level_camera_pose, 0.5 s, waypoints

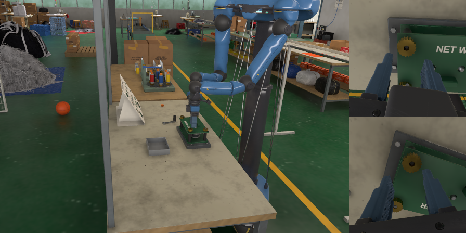R 144 676 1803, -1 100 0, 65 0 -76, 44. L 128 678 1585, 0 100 0, -6 0 100, 44. Base. Camera 1621, 1 37 93, 100 -3 0
R536669701499600500565500424044 L532669646500600500494500600044 B500500500

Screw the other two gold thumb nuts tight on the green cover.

R540669702499600500597501475044 L528669645500600500441500581044
